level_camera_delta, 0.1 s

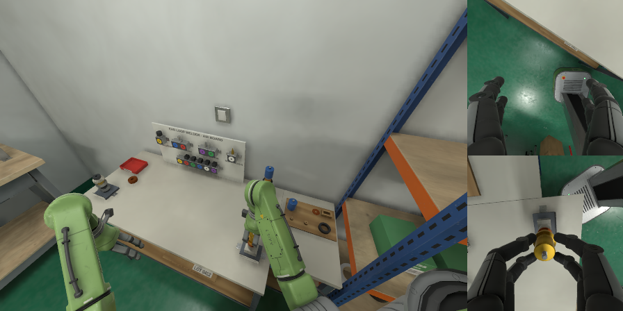R 79 650 316, 0 100 0, -42 -1 -91, 26, tips 18 -21 147, 18 22 146, -18 21 146, -18 -22 147. L -394 607 231, 0 100 0, 99 0 12, 126, tips 18 74 147, 18 -74 147, -18 -74 147, -18 74 147. Base. Camera 804, 0 62 78, 100 0 0

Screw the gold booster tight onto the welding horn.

R500501500500445500501i500500500m500500500r500500500 L500500500500500500500 B500500500
